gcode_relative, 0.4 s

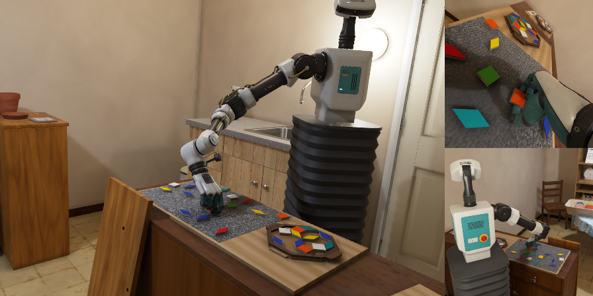R 323 -550 11, 0 0 -100, 82 57 0, 19, tips 17 22 106, 17 69 108, 6 44 74, -10 40 66, -22 39 59. Base. Camera 1486 -641 496, -97 10 -21, 8 99 7

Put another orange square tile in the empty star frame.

G91 G1 X-0.1 Y-0.2 Z0.5 A0.0 B0.0 C0.0 S3.4
M100 (thumb) 1.0 4.1 -0.8
M100 (index) 0.5 -1.8 -1.8
M100 (middle) 0.0 0.0 -3.1
M100 (ring) 0.0 0.4 -2.1
M100 (little) 0.3 0.5 -2.2
